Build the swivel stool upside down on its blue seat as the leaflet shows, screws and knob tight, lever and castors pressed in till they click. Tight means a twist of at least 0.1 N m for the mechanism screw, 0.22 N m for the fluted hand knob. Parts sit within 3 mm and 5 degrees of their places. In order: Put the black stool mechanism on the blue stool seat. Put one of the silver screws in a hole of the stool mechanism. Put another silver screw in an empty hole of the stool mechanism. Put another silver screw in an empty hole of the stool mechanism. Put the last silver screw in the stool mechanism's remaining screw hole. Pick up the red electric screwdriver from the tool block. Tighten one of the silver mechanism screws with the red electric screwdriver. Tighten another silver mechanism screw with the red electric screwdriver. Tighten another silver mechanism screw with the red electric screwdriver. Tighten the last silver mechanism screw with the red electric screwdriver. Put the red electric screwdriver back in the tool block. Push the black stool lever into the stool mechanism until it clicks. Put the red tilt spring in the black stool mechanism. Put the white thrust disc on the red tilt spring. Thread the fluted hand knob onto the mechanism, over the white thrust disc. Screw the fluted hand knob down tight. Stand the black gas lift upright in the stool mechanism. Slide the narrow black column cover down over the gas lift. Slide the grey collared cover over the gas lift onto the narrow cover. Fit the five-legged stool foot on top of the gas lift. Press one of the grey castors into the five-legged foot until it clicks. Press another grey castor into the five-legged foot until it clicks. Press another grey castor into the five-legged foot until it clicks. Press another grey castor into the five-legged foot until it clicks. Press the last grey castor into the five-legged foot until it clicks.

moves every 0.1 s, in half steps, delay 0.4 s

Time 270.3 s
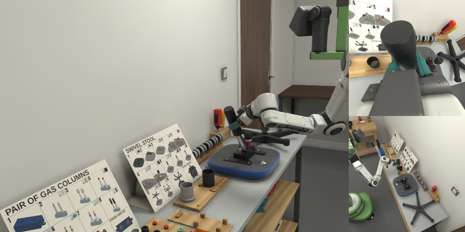C515 R566612614451554568559463572048e671612589

R542488527490526525500
R542488527488526526500
R541490526488526523500
R527492516493516514500
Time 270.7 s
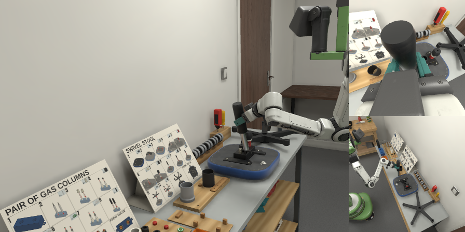C515 R574610620454551572577482561048e677617580

hold
hold
R500496497501500502500
hold
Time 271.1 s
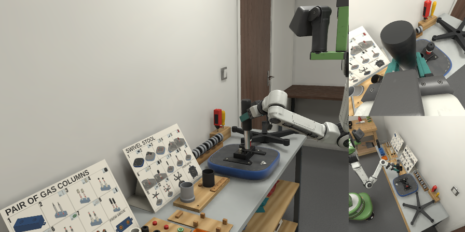C515 R582609625459551576587499548048e679620573

hold
R503496540e505488522
R504498581e511478538
R506500605e514472546
R505500601e511472543
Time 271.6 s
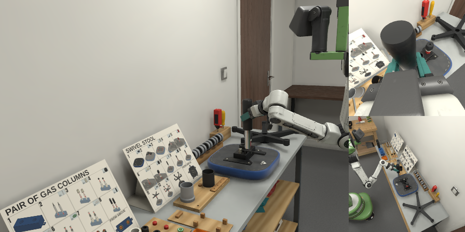C515 R582609625458550576588500548048e679620573

R506502595e510472542
R508504586e507474536
R506508556e506486519
R502514524e503498503
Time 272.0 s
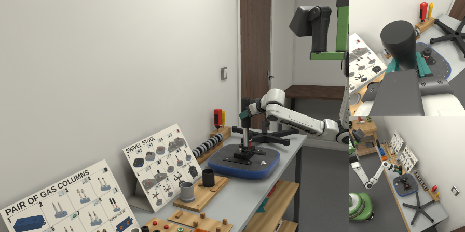C515 R583610642458550576588500548048e681615581

R502516506e502504493
R503514500e502506490
R503512500e501504492
R500510497
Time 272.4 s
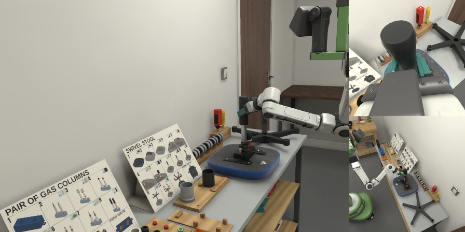C515 R583612656458550576587500548048e682612586

R502508499
R502508499
hold
hold
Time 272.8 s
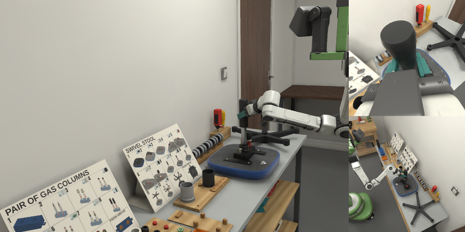C515 R584616657458550576588500548048e683613584

R502496499
hold
hold
R502504499
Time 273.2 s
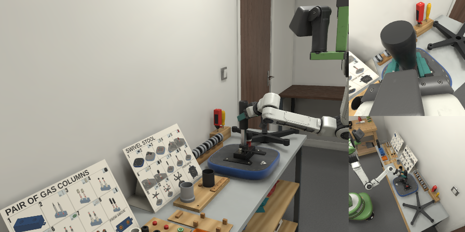C515 R584618657458550576588500548048e683614583

R502514499
R502518499
R502516499
R502512499
R502508499
R502504499
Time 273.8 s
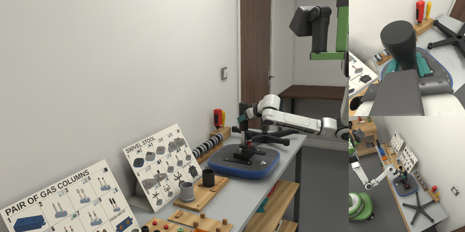C515 R584621657458550576588500548048e683615581

R502504499
hold
hold
hold
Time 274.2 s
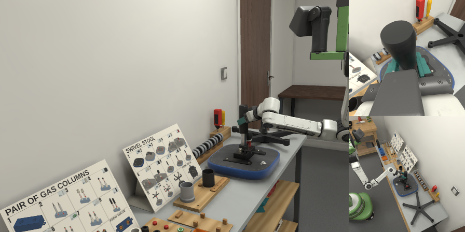C515 R584624657458550576588500548048e683616580

R500504500499500498520
hold
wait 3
R500500500
hold
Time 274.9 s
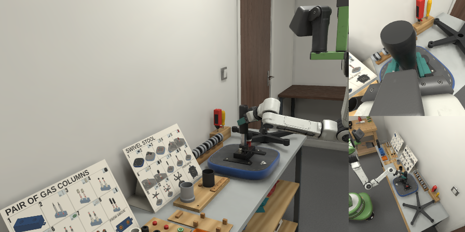C515 R584624657458550576588500548051e683616579

hold
hold
hold
R513482475e513502491
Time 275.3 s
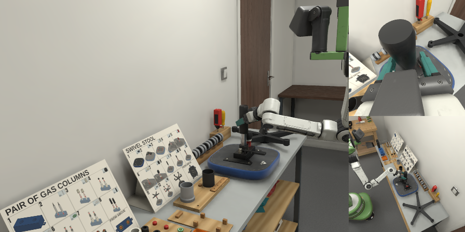C515 R584624657458550576588500548068e683616579

R526466451500500500503e526506478
R530462437e528508471
R519472433500496500500e524510469
R490496424500488500500e516510473
R462522416500480500500
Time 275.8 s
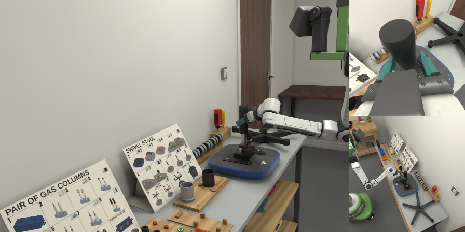C515 R585622653458550576587500548068e685617577

R442540418500476500500
R435546421500474500500
R431550423499472498500
R432552424500472500500
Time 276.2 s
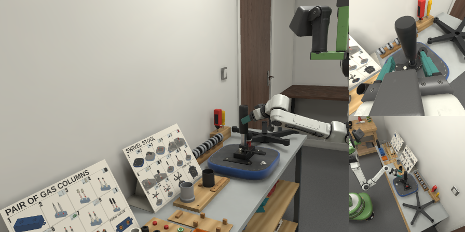C515 R586619638454550573584500554071e689619571

R432550424498472501500
R435550424498474501500
R435550424500476500500
R435552424500478500500
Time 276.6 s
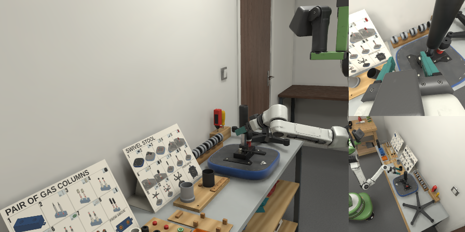C515 R572629622441550563573499569071e686620569

R437554427500484500500
R440558427500488500500
R441560429
R448556437
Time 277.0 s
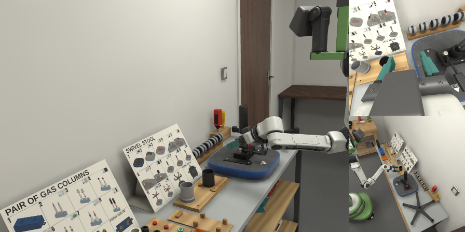C515 R558640606430550551559500581071e681623567

R468536459
R490512485
hold
hold
